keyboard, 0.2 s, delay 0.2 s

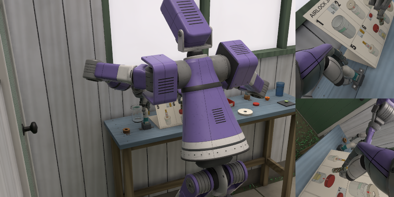R 169 717 1802, -15 90 40, -94 0 -35, 2, tips 15 34 124, 16 58 126, 7 45 62, -10 43 56. L -39 751 1769, 0 100 -2, -27 -1 -96, 37, tips 15 -21 125, 24 -73 125, 7 -73 125, -10 -40 66. Base. Camera 863, -1 36 93, 100 3 0

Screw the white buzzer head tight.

R> x2 L> a1 w1 q24
